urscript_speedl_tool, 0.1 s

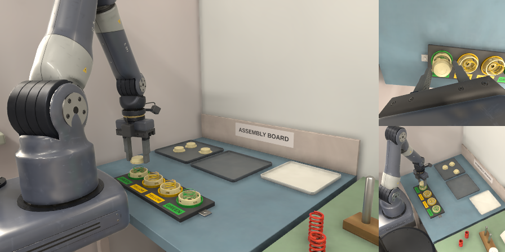R -170 294 860, 0 100 1, 90 0 -44, 53. Base. Camera 365, -1 23 97, 100 4 0

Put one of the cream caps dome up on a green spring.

speedl(in_tool([-0.007, -0.003, 0.013, 0.00, 0.00, 0.00]), a=5)
rq_move(138)
set_base([0.000, 0.000, 0.00])
